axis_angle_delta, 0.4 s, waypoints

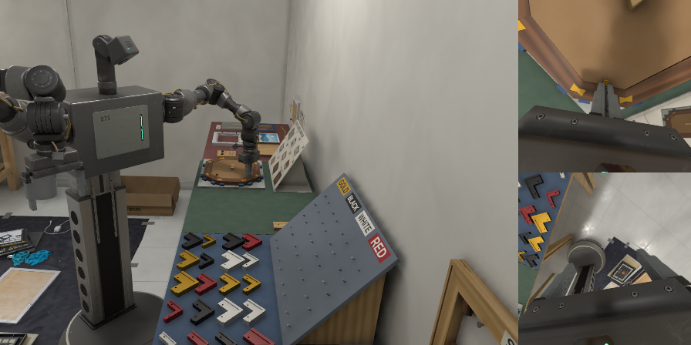R 448 -373 1173, 0 0 -100, 0 -100 0, 110. L 114 698 850, 0 0 -100, 1 100 0, 3. Base. Camera 1447 -756 1643, -61 70 -37, 74 67 5

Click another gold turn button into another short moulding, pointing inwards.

right position: 0.1 0.0 -0.1; rotation: 0.72 0.62 -0.29 0.1
left position: 0.0 0.0 -0.1; rotation: -0.22 0.11 -0.97 0.5; gripper: 2.2
base: 0.0 0.0 0.0
